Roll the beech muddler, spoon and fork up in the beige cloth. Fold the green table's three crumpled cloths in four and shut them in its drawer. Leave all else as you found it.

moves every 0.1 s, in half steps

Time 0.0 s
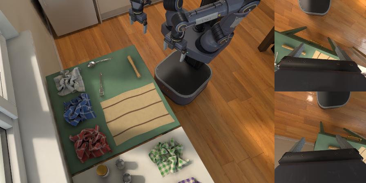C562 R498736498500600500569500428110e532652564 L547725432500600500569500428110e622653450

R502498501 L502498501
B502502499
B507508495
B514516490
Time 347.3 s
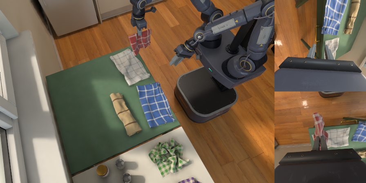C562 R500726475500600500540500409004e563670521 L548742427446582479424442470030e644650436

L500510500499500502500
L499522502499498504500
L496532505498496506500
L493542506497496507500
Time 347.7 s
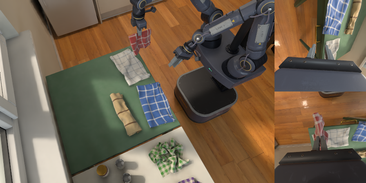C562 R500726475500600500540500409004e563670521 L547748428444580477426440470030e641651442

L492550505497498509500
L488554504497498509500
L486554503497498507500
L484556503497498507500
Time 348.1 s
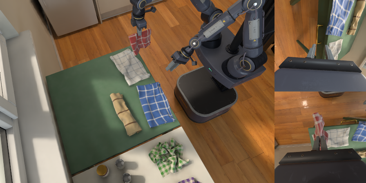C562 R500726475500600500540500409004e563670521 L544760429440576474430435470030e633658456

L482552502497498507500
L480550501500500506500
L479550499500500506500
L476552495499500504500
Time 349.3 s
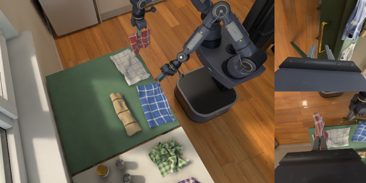C562 R500727475500600500540500409004e563670521 L528786427436571472435430471030e609686474

hold
hold
L501500498499500502504
L499502497
L499504497
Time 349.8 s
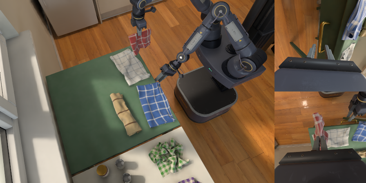C562 R500727475500600500540500409004e563670521 L528786426435570472435429472030e609687474

L497504497
L495506496
L493508495
L493506495
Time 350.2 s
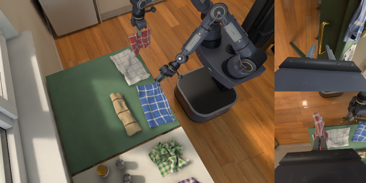C562 R500727475500600500540500409004e563670521 L526788426435571471435429472034e607689474

L494506498
L495506496500500500503
L495508496
L495508496
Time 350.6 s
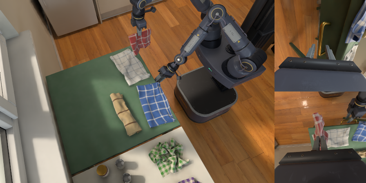C562 R500727475500600500540500409004e563670521 L525789425435571471435429472034e606690473

L494506498
L495504496500502500495
L495506496
L493508495
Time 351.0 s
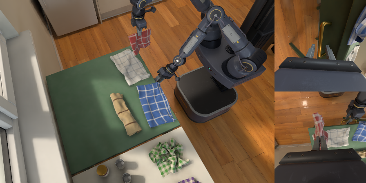C562 R500727475500600500540500409004e563670521 L523791424435571472435429472032e604692472

L493506495
L495506496
L494506498
L497504497
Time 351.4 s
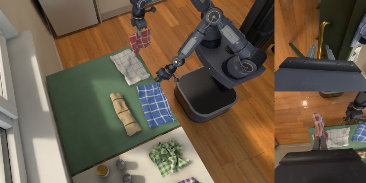C562 R500727475500600500540500409004e563670521 L522793424435571472435429472032e602693472

L497502497
hold
hold
hold
L503500499499500502467
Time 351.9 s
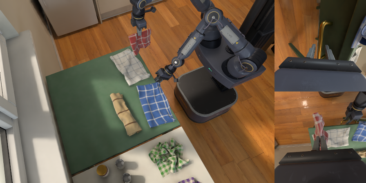C562 R500727475500600500540500409004e563670521 L521793423435571472435429472032e602694472

hold
hold
hold
hold
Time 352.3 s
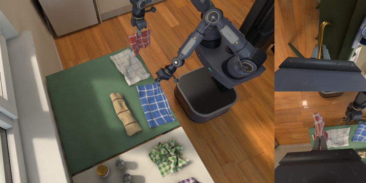C562 R500727475500600500540500409004e563670521 L521793423435570472436429472012e602695472

hold
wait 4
L504500500
L508500501
L509500503
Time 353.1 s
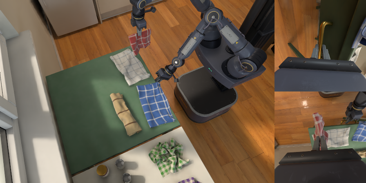C562 R499727475500600500540500409004e563670521 L521793423435570472436429472012e602695473

L511500504
L515500506
L517500506501502498500
L517500506
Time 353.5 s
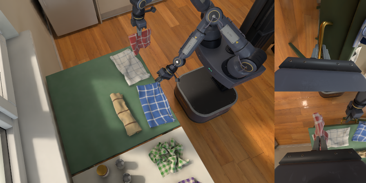C562 R500727475500600500540500409004e563670521 L523793424435570472436429471012e603694474

L515500506
L514500503
L512500502
L510500502499500497500
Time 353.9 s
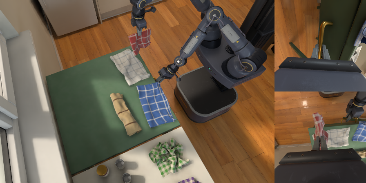C562 R500727475500600500540500409004e563670521 L525793425435570472436429471012e604694475

hold
hold
L504500500
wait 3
L504500500
L508500501
L515500506
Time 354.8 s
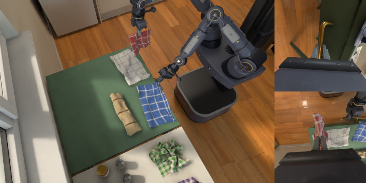C562 R500727475500600500540500409004e563670521 L526793425435571472435429471012e605694475

L522500508
L530500511
L537500514499502497500
L541500515
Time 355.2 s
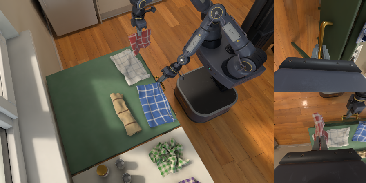C562 R500727475500600500540500409004e563670521 L531793428435571472435429471012e609693479

L543498516
L545498517497502497500
L545498517
L547498517500502496500
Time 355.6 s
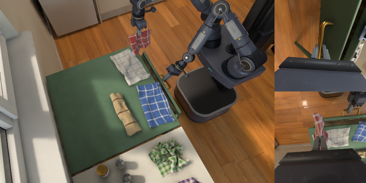C562 R500727475500600500540500409004e563670521 L540793432436571472434430471012e615693484

L545498517
L544498514500502496500
L544498514500500496500
L544498514500500494500
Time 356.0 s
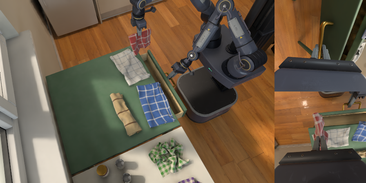C562 R500727475500600500540500409004e563670521 L549794436437573473433432470012e622691487

L546498515500502494500
L546498515500502494500
L548498516500500494500
L546498515500500494500
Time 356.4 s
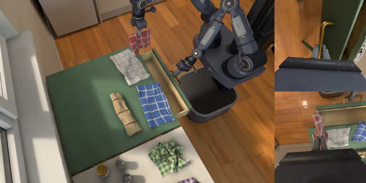C562 R500727475500600500540500409004e563670521 L558794440440576475431435469012e628688489

L546498515500502494500
L546498515500502494500
L546498513500500494500
L546498513500500494500
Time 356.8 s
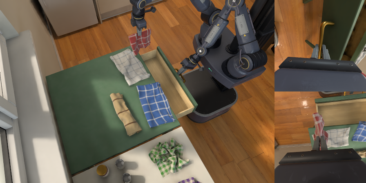C562 R500727475500600500540500409004e563670521 L567794443443579476428438468012e634685490

L545498512498500493500
L531498507498500493500
L520498503500502496500
L518498503e502486490
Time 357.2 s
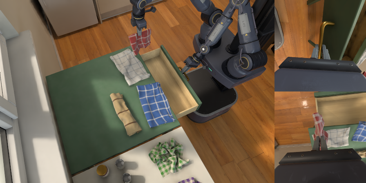C562 R500727475500600500540500409004e563670521 L573794446446581477426441467012e638682489

L516498502499502497500
L515498501
L511498498499500497500
L513498499e499490491
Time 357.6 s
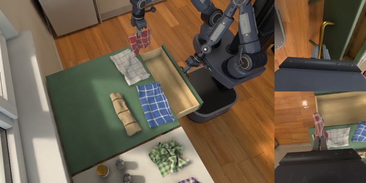C562 R500727475500600500540500409004e563670521 L575794447446581477426442467012e639680488

L513498499499500497500
L515498499
hold
hold
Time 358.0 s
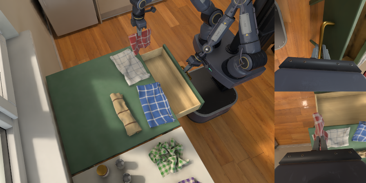C562 R500727475500600500540500409004e563670521 L577794448447582478425442467012e640679487

hold
hold
L503498499500500500500
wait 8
L503498499500500500518
hold
hold
hold
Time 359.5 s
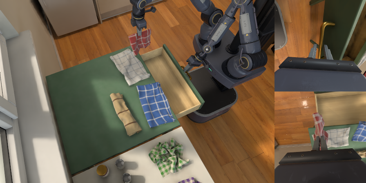C562 R500726475500600500540500409004e563670521 L577794448447582478425442467030e640679487

hold
hold
L500500500
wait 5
L503498499498502499500e494494493
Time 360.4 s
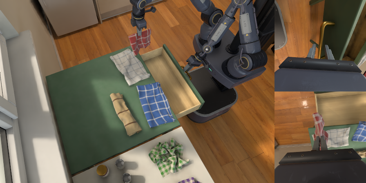C562 R500727475500600500540500409004e563670521 L577794448447582478425442467030e640679487

Le488490487
Le485488484
Le485488484
Le483488483
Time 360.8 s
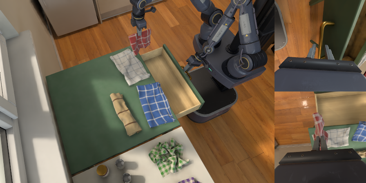C562 R500727475500600500540500409004e563670521 L577794448447582477425442468030e637677484

Le482488480
Le481486478
Le477486475
Le474484471
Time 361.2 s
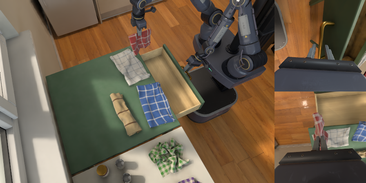C562 R500727475500600500540500409004e563670521 L577794448447582477425442468030e633674480

Le470484465
Le464484459
Le460482453
L500500500501500498500e454484447
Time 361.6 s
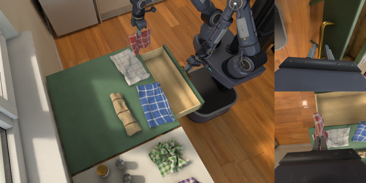C562 R500726475500600500540500409004e563670521 L577794448447582477425442468030e626670471

Le450486439
L503500499500500500500e447490431
Le446496429
Le446500427
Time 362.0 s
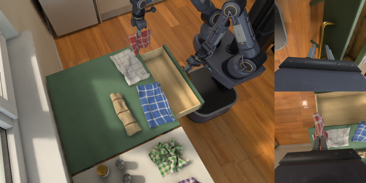C562 R500727475500600500540500409004e563670521 L577794448448582477424443468030e616668457

Le446506422
Le449512425
R507498498 L504494500e468508448
R514498497 L509490499e494496476
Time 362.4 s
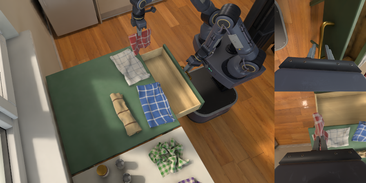C562 R500727475500600500540500409004e563670521 L577794448448582477424443468030e607669443

R525498496 L518480504e515486493
R533500491 L523472506
R543500482 L522458504
R550500476500502500500 L513448499
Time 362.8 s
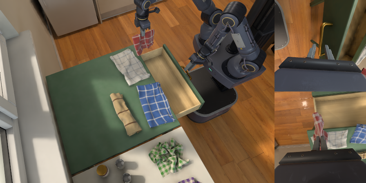C562 R506727473500600500540500409004e567667522 L581788449447582477425443468030e612664441

R557502468 L510436491502498501500
R556504463 L509434482503496499500
R557504457 L507432475503494499500
R553506456500502500500 L509434471505492498500
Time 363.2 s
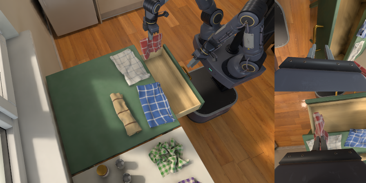C562 R518728466500600500540500408004e571663522 L583774446448583477425444465030e627654429

R549506454 L512438468507492498500
R548508452 L513442466507490498500
R542508451 L511454464505490498500
R537508452500502500500 L510462461505488498504
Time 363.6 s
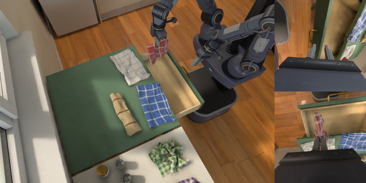C562 R527730457500600500539500408004e573662519 L585763440451584478427446458030e643650414

R535508451 L510466455507486498500
R535506453 L512468449509482499500
R533508451 L513470443510480497500
R533508451498502499500 L512472438510478497500
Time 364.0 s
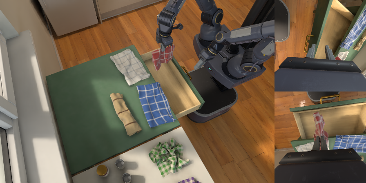C562 R535732446500600501538501407004e573662513 L588755428455587478432451445034e657650404

R531508450 L510474433511476498500
R530508454 L510476433511474498500
R521506467 L509484454508482496500
L504494482
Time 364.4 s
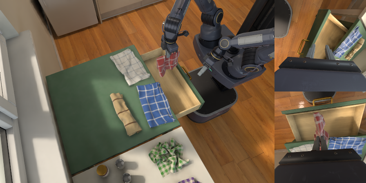C562 R541734436500600500537500407004e572663507 L590750415460589478441457431034e669651399

hold
Le494502493
hold
hold
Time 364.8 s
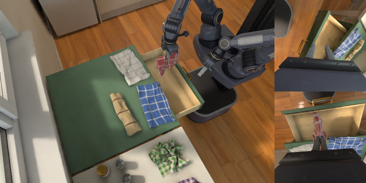C562 R541734436500600500537500407004e572663507 L590750415461589478441457431034e669652398

Le496502492
hold
hold
Le495504490
